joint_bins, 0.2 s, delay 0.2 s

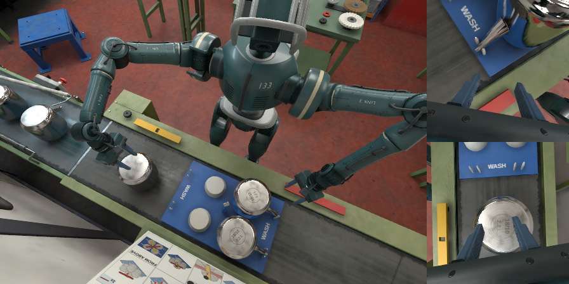R joints 114 52 -123 77 -50 78 94, 513 -305 196, -7 37 -93, 98 19 1, 50. L joints -22 133 -24 133 123 -6 -32, 325 330 88, 27 -28 -92, -70 -71 1, 62. Torso joints 501. Base. Camera 640 110 965, -40 -18 -90, -44 90 1

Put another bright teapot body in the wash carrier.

128 128 128 128 128 128 128 117 128 128 128 128 128 128 128 143 128 127 119 131
